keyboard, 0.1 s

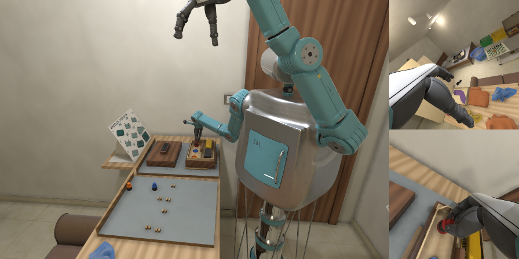R 10 733 1546, -14 99 -9, 35 13 93, 10, tips 16 31 125, 24 57 126, 7 56 126. L 8 19 664, -17 98 -10, 83 20 52, 96, tips 15 12 123, 21 -106 124, 4 -106 125. Base. Camera 847, 0 39 92, 100 1 0

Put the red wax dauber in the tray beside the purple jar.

R> d3 f1 w2 x10
